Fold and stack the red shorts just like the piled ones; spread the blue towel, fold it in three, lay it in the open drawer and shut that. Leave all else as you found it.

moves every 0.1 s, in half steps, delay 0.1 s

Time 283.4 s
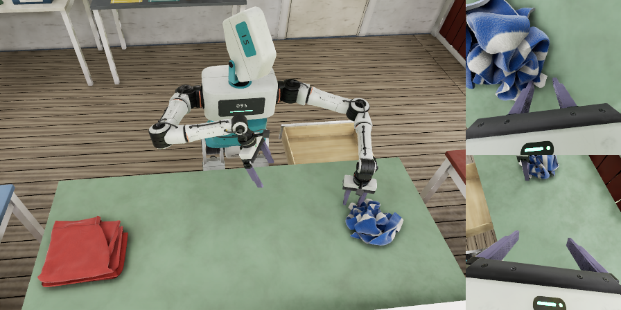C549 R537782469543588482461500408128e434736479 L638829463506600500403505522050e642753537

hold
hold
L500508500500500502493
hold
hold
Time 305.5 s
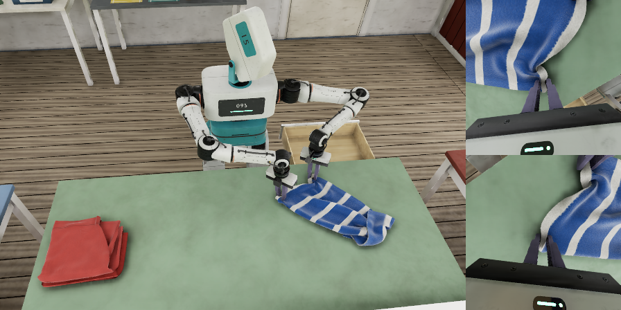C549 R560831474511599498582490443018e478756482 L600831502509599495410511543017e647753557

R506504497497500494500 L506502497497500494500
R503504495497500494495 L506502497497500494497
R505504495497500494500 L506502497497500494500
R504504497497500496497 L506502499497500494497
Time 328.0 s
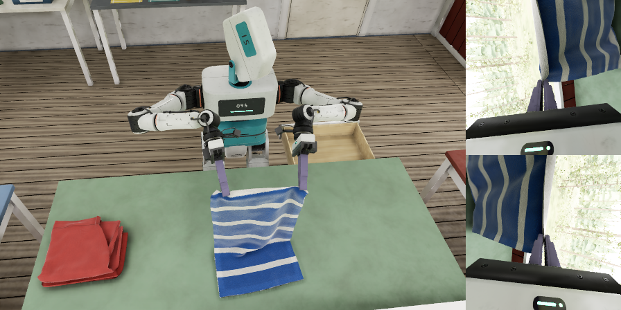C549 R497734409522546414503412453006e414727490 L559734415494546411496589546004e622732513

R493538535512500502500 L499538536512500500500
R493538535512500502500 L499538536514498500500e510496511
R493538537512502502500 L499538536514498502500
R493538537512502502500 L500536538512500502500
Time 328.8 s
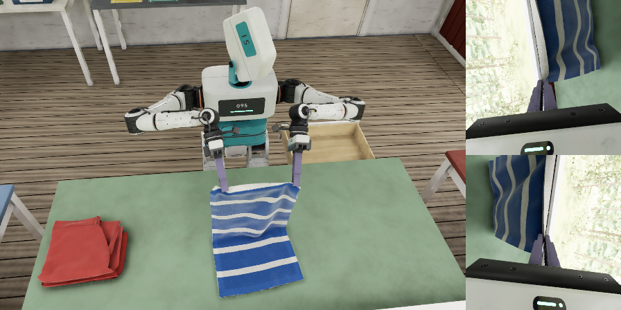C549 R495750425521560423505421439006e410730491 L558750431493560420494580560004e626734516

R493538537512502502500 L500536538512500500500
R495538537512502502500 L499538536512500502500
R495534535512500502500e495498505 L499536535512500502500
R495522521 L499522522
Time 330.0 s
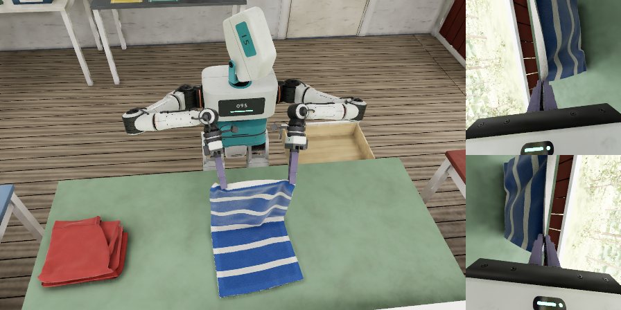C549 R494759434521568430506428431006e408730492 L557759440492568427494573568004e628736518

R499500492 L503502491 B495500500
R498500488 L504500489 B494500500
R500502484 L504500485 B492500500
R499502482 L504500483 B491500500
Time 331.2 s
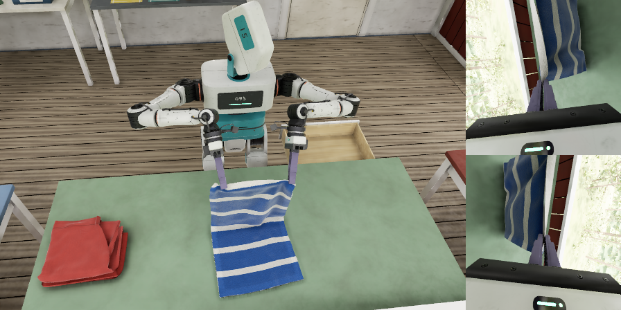C549 R494759434521568430506428431006e411732502 L557759440492568427494572569004e623737526

R501500467 L505500469e486490490 B484500500
R502500469 L505500469e486498488 B484500500
R501500467 L505502469 B484500500
R501502467 L505502469 B484500500
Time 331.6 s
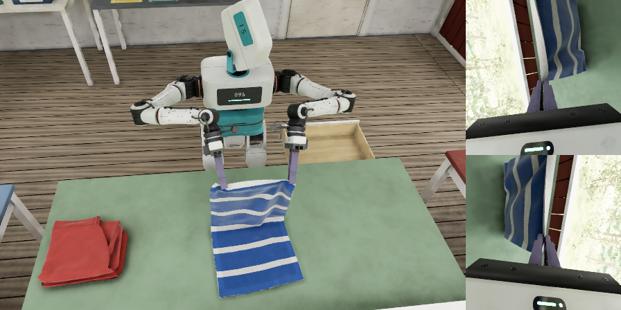C549 R494759434521568430506428431006e413733509 L557759440492568427494572569004e619736532

R502500469 L505500469 B484500500
R500500470 L505500469 B485500500
R500502472 L504500471 B486500500
R500502472 L504500473 B486500499
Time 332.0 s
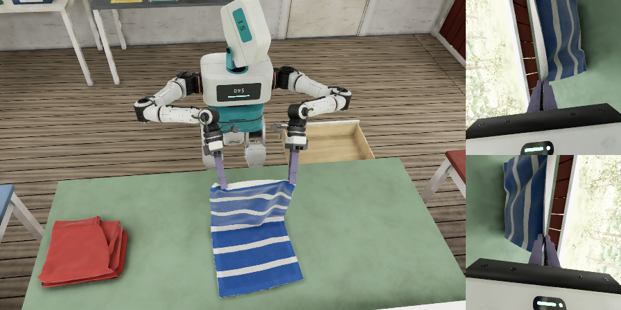C549 R494759434521568430506428431006e415733513 L557759440492568427494572569004e617736536

R500502474e515494494 L504502475 B487500499
R501500478 L505502479 B488500500
R501500480 L505502479 B490500500
R499502482 L505502481 B491500500
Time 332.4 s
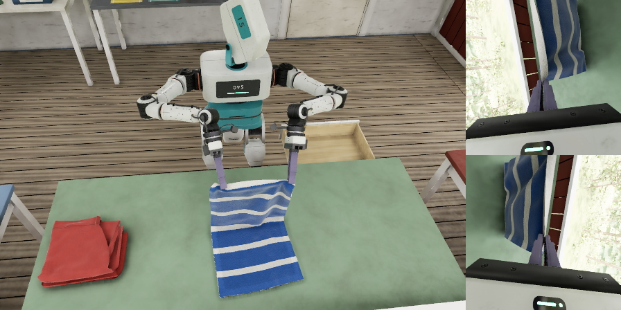C549 R494759434521568430506428431006e417733517 L557759440492568427494573569004e613736539

R497502482 L504500485 B492500500
R498500486 L502500488 B493500500
R499500490 L503500491 B495500500
R499502494 L503502493 B497500500
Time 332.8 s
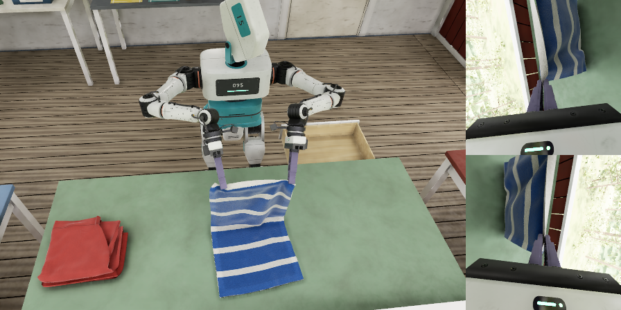C549 R494759434521568430506428431006e419733520 L557759440492568427494573569004e611737541

R499502496 B498500500
hold
hold
hold
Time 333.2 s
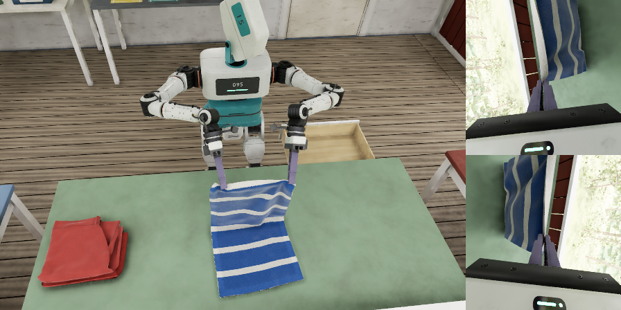C549 R494759434521568430506428431006e419733521 L557759440492568427494573568004e611737542

R500500500500500500500 L500500500500500500500
hold
hold
L500500502500500500500
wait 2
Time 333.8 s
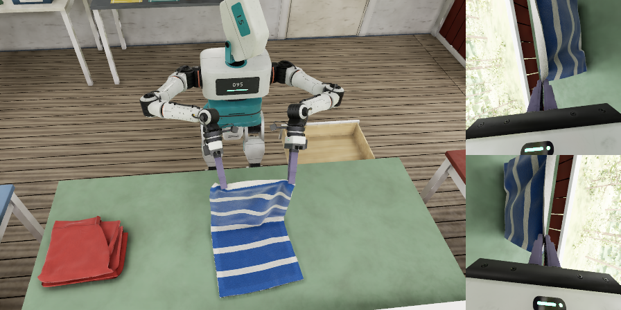C549 R494759434521568430506428431006e419733521 L557759440492568427494573568004e611737542

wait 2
R496514513504500501500 L500514514504498499500
R494528527509500503500 L498528529508498501500
R493534531509500503500 L497534533510498501500
R495534531509500503500 L495534533510498501500
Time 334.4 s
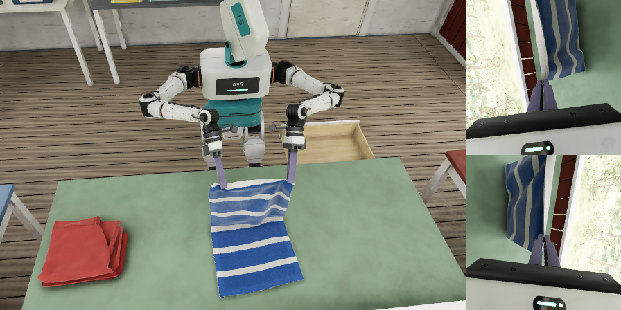C549 R494763438521571433507430429006e417735521 L556763444493570429493571570004e612738543

R493536531510500502500 L495536535512498500500
R493534531510500502500 L497534535512498498500
R495534531510500502500 L497534535510498499500
R495534531510500502500 L497534535510498501500
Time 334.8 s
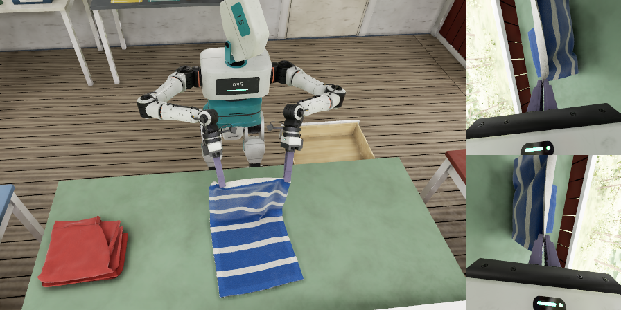C549 R492770445520576438508435424006e414737522 L555770451494575434492565575004e614740544

R493534531510500502500 L497532535510498501500
R493534531510500502500 L495532533510498501500
R493534531509502503500 L495534533512498500500
R493534531509502503500 L497534535512498500500
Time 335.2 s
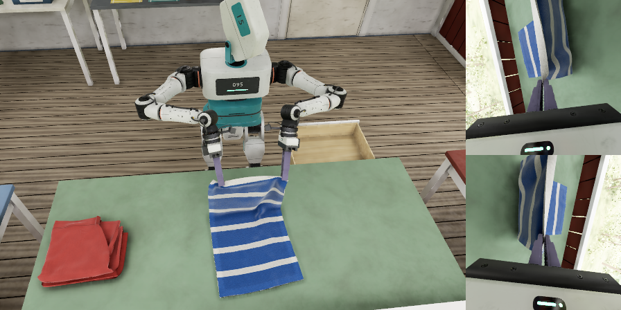C549 R491778452519580443509441420006e412739523 L554778459494579440491560580004e615742545

R493534531510500502500e489500506 L497532535510500501500
R493532531510500502500e489500506 L497532535510498501500
R493532531510500502500 L497534535510498499500
R493534531510500502500 L497534535510498499500e502502502
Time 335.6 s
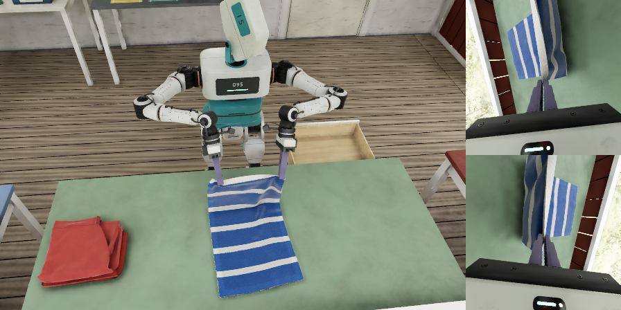C549 R490784458518583448510446416006e410740523 L553784465494583445490554583004e617744545

R493532531510500502500 L497532535512498500500e502502502
R493532531509500503500 L497532535512498500500e502506502
R493532531509500505500 L497532533510498499500e502506502
R492530529511500504500 L497530533510498499500
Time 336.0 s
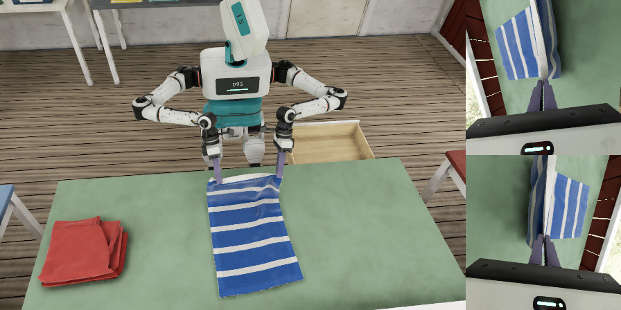C549 R489792466517587455511453413006e408742524 L552792474495588452489547587004e618745546

R494530529510500502500 L497530535510498501500
R494530529509500503500 L497530533510498501500
R494530529509500505500 L497528533512498498500
R494530529511500504500 L497528533512498498500
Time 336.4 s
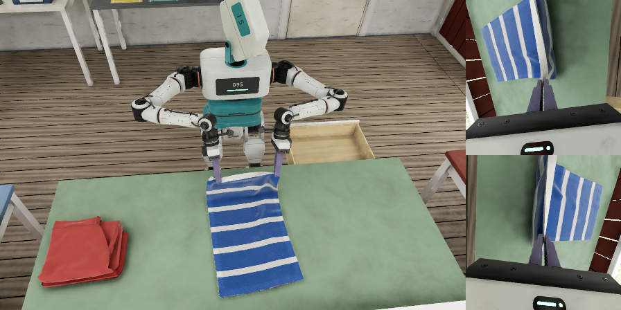C549 R488798472515591461512459410006e407744525 L551798481496591458488541590004e618747546

R494530529511500504500 L497530533510498499500
R492528529509500505500 L495530533510498501500
R495528531509500505500 L495528533510498501500
R495528531509500503500 L497528533510498499500
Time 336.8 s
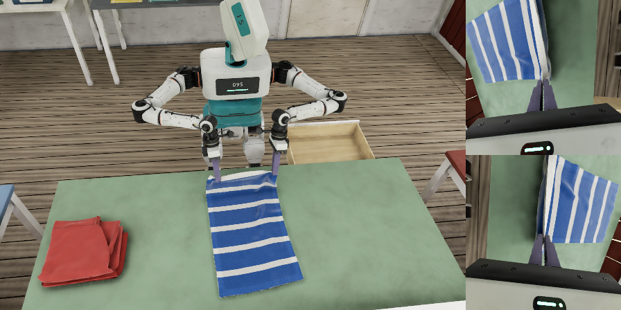C549 R486805479513594467514466407006e407746525 L549805488497593465487535593004e618749546

R494530529510500502500 L497530533510498499500
R494530529511500504500 L495530533512498500500
R494528529509500505500 L497528533512498500500
R494528529509500505500 L497528535510498499500
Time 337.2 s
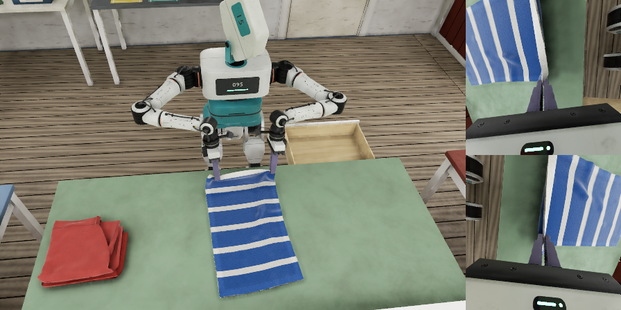C549 R486811485511596474515472405006e406749525 L548811495497596472485528595004e618752546

R494528529509500505500 L495528535510498499500
R494528529509500503500 L495528531510500499500
R494526525509500503500 L496526527510500501500
R495524521509500503500 L498524525508498501500e496504499
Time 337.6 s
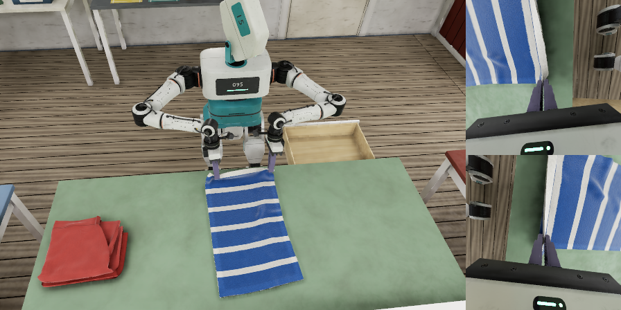C549 R485816491509597479515478404006e406751525 L548816501498597477485522596004e618754546

R497522519509500503500 L499522522508498499500
R497522519507500503500 L497522521508500499500
R497524519507500503500 L497522521508500499500
R497522519507498503500 L497522521508500501500
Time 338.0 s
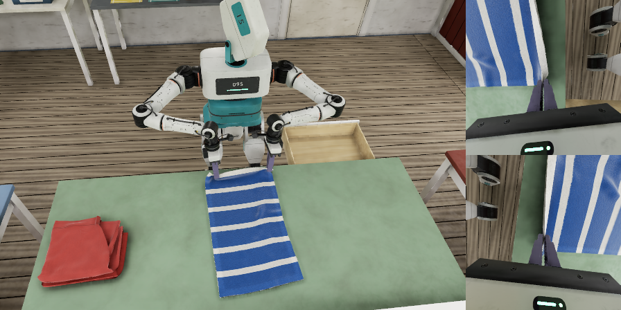C549 R484822496508599485516484403006e406753525 L547822507498599483484516597004e617756546

R497522519507498503500 L497522521508500501500
R497522519507500503500 L499522518508498499500
R498516510505500503500 L498518512
R499512504 L499512504502500500500
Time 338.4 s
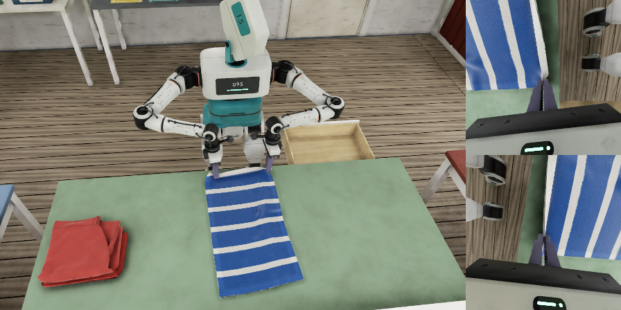C549 R483826500506599490516489402006e407755525 L546826511498599489483511598004e617758546

R498512502502500502500 L500510502502500502500
R500510500e504498497 L502510500
R500510500502500502500e502498498 L502510500502500500500
R500510500e504500497 L500510500
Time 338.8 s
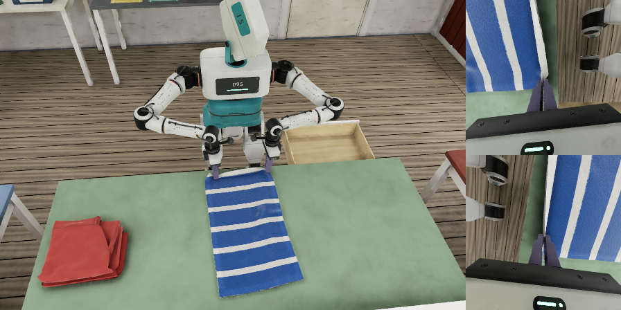C549 R483828500505599491517490402006e407755524 L546829511498599489483510598004e617759546

L500506500
R500502498
hold
L500500500502500500500
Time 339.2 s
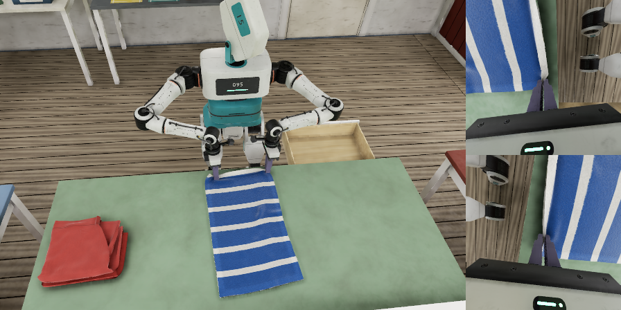C549 R483830500505600491517491402006e407755524 L546830511498599490483510598004e617760546

hold
hold
R498504500502500502500 L503504504504500497500
R496506503505500505504 L503508506506502497510
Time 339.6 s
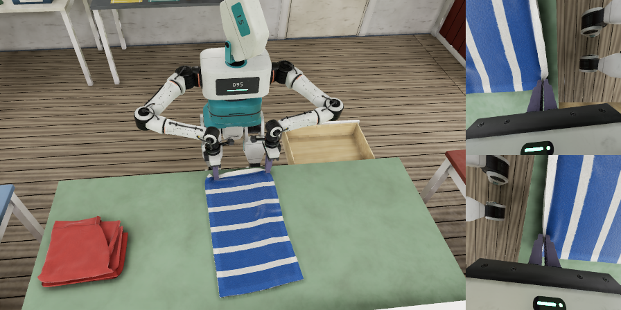C549 R483830500505600492517491402006e408755524 L546830511499600491483509598004e616760546

R497506505 L501506506506502497506
R497504507502502502514 L501504508504500499516
R497504509 L499502508
R499502510500500500524 L499500508500500500515
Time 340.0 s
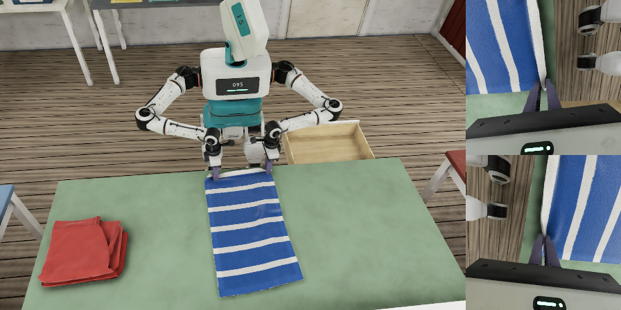C549 R483831502503600494516494402021e408756524 L546830513499600494484506598010e616760545

R499500510 L499500508
R499498510500500500510 L498500510500500500529
R499498510 L498500512
R500498512500500500510 L498500512500500500511
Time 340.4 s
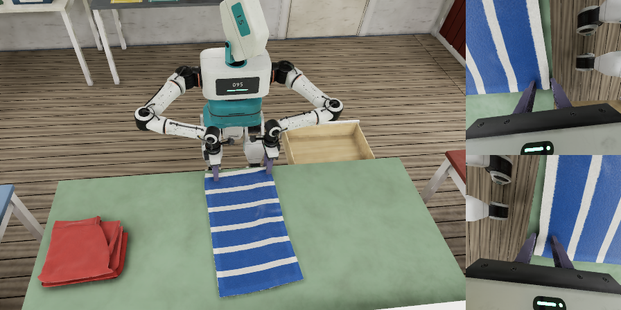C549 R482830504503600494516493402040e407756524 L546830515499600493484506598039e617760546

R498500512 L498498512
R498498510 L499496510
R499488506 L499488506
R500478502 L500480502
